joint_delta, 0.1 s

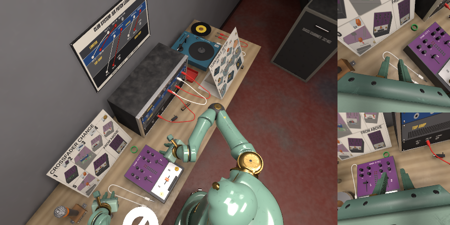R joints 83 42 -77 139 90 -125 132, 445 -144 215, 65 0 -76, -1 -100 -1, 36. L joints 72 52 -65 103 100 -72 14, 556 189 166, 38 -46 -80, -78 -63 -1, 24. Torso joints 353. Base. Camera 238 132 1298, 25 -39 -89, -84 -54 0

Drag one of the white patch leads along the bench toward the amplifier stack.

R500500500500500501499500 L497444516344596472285500 B500500500
